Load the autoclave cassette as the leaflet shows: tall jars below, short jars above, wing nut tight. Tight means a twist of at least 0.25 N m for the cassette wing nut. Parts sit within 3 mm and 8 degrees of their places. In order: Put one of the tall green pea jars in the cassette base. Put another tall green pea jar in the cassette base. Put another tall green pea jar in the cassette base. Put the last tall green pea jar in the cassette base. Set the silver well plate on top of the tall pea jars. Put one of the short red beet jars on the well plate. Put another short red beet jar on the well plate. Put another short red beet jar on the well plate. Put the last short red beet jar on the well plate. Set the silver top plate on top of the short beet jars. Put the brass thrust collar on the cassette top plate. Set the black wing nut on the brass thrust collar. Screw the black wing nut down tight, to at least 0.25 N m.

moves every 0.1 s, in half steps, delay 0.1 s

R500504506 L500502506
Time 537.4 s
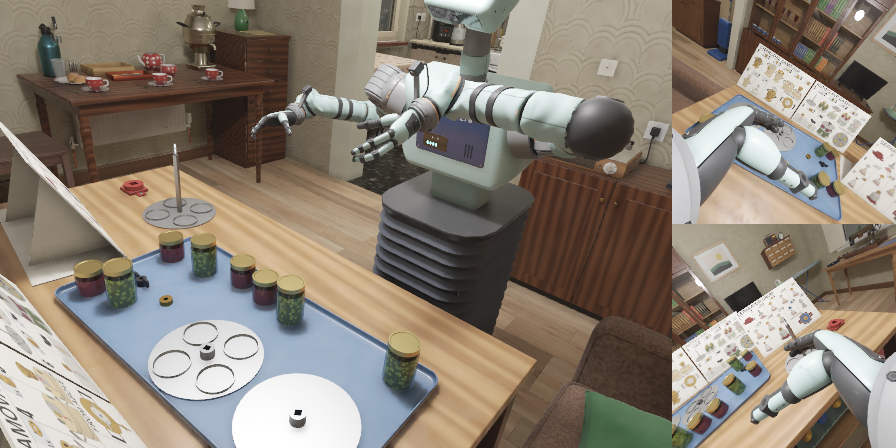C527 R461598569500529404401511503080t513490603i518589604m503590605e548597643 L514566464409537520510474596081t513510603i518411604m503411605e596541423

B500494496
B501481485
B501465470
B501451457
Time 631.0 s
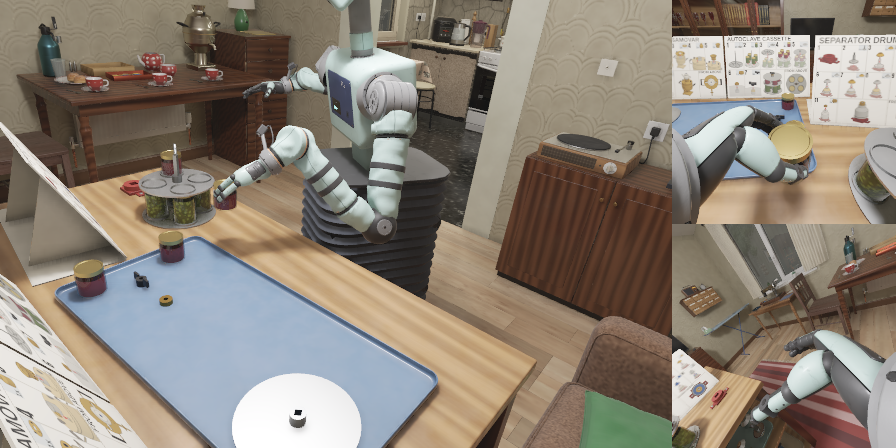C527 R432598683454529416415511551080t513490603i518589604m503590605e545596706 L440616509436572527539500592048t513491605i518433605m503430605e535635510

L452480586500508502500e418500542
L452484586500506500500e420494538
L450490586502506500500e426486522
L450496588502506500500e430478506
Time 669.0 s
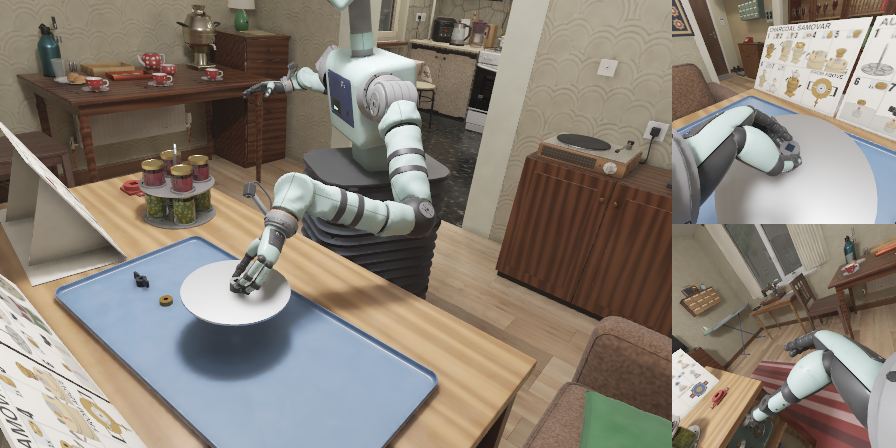C527 R432598683454529416415511551080t513490603i518589604m503590605e545596706 L462623429436574480470500595020t513476604i517444605m503444605e551615484

L448464588500528500500e478500496
L448464588500528502500e472500494
L448466586502528502500e466498492
L448466586502528500500e460496492
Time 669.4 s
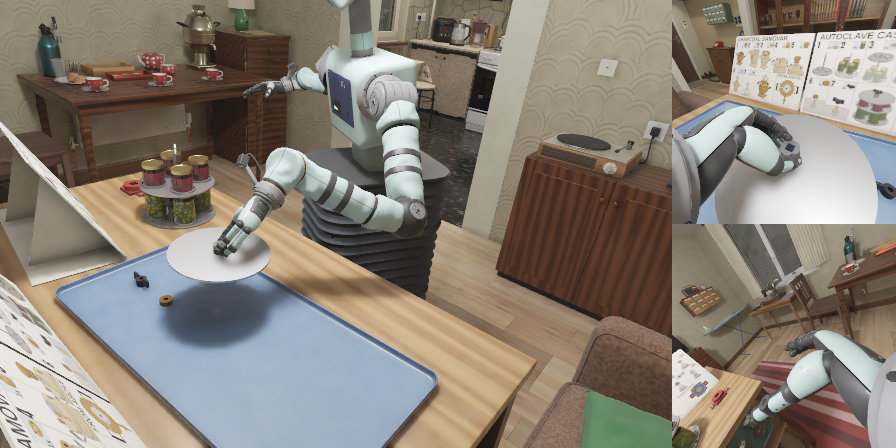C527 R432598683454529416415511551080t513490603i518589604m503590605e545596706 L451616448433574493490500599020t513476604i517444605m503444604e547615484

L448464586500530500500
L448464588500530502500t501485496m501504499
L448466588502528502500
L448466586502528500500
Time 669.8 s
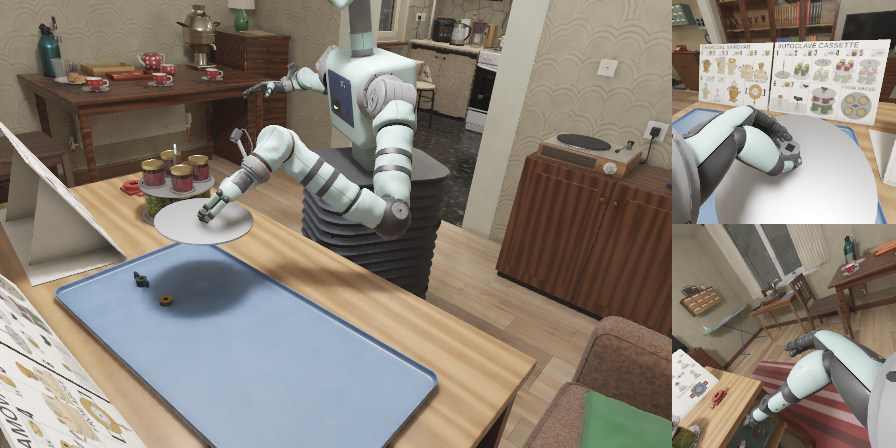C527 R432598683454529416415511551080t513490603i518589604m503590605e545596706 L439609468433574507511500599020t513476604i517444605m503444605e537615483

L448464586500528500500e434488496
L448464586500528500500e432484498
L450466586500528500500e430484504
L450466586500528502500e428484508
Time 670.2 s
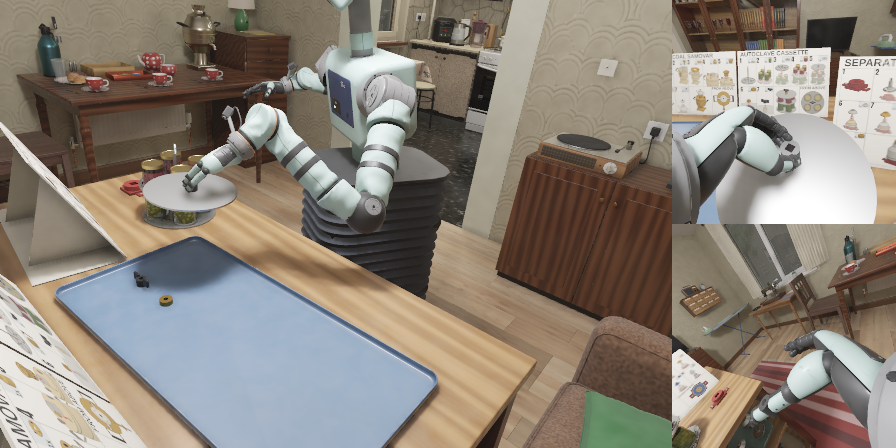C527 R432598683454529416415511551080t513490603i518589604m503590605e545596706 L427601487437575521531500595020t512476604i517444605m504444605e523614483

L448466584502528502500e426482512
L448466584502528500500e424478516
L450468586500528500500e426476520
L454472588500526502500e430478524
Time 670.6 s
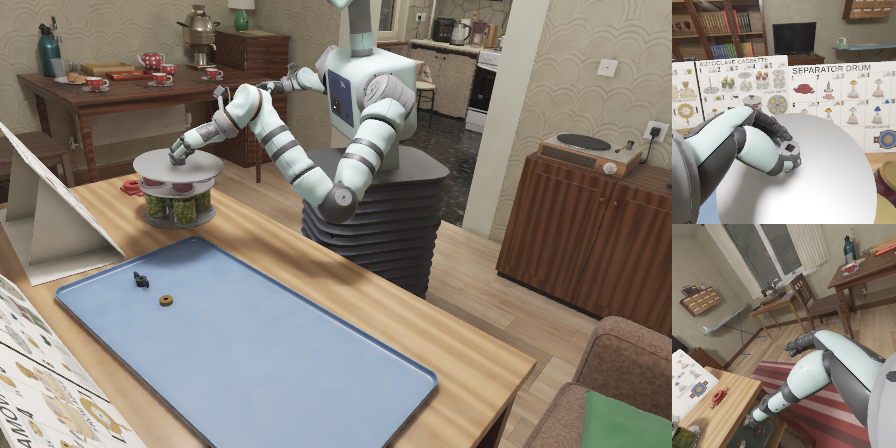C527 R432598683454529416415511551080t513490603i518589604m503590605e545596706 L416595506442575533550500587020t512476604i517444605m504444605e508611486

L458478592502528502500
L460486594502528502500
L464494596500528502500
L468498594500528500500t504485495
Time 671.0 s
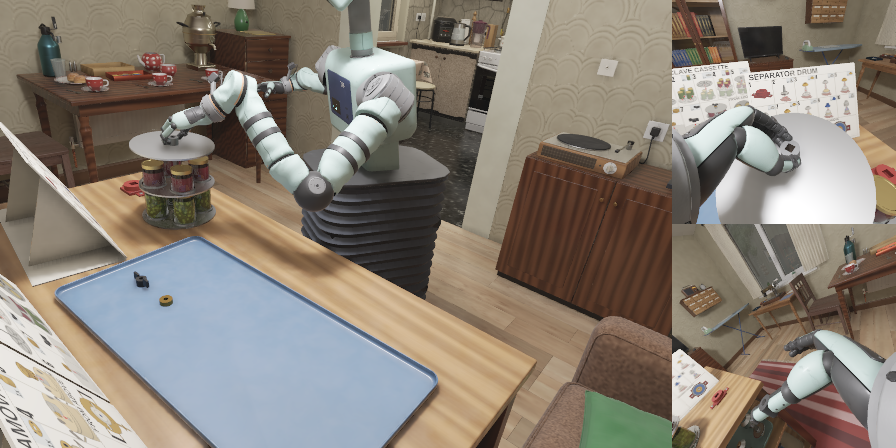C527 R432598683454529416415511551080t513490603i518589604m503590605e545596706 L406591527450574544567500575020t512476604i517444605m504444605e494607493

L472504582502524500500
L478508566502518502500
L488512542502512502500
L496512522502508502500
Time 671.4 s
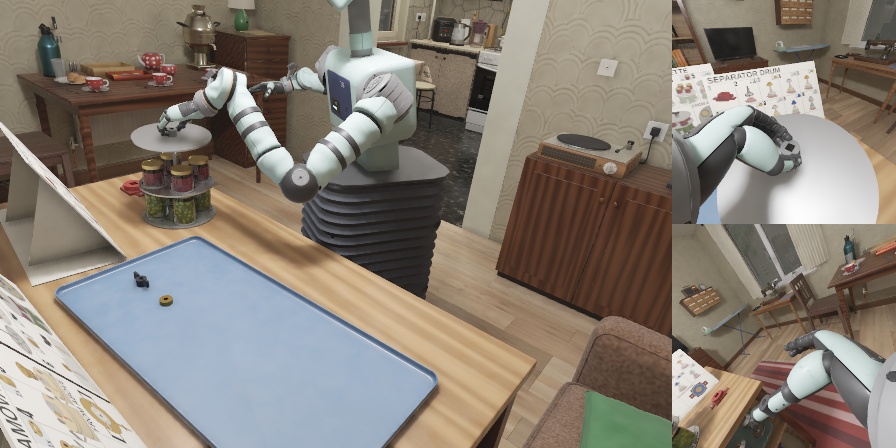C527 R432598683454529416415511551080t513490603i518589604m503590605e545596706 L401592544458574552578500563020t513476604i518444605m504444605e486606500

L500508508
hold
L502500498500500500500
hold
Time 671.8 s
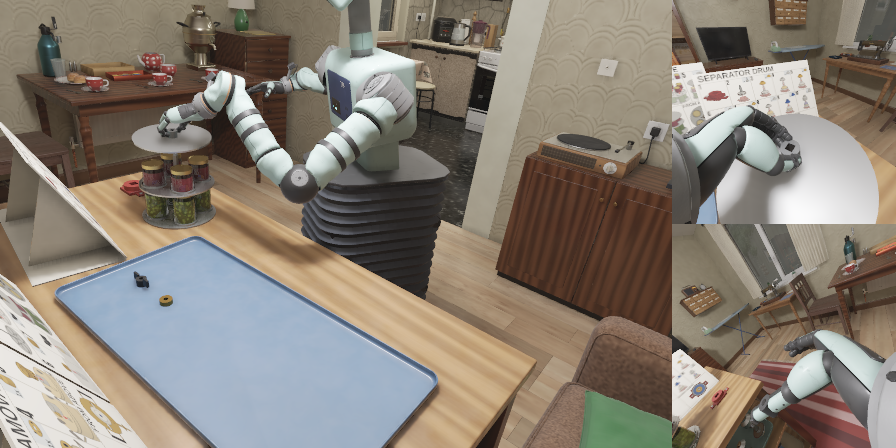C527 R432598683454529416415511551080t513490603i518589604m503590605e545596706 L400594546459574553579500561020t513476604i517444605m504444605e486607501

hold
L504504500496500498500t501486496m500504499
L506508500490500498500
L506512500490500498500
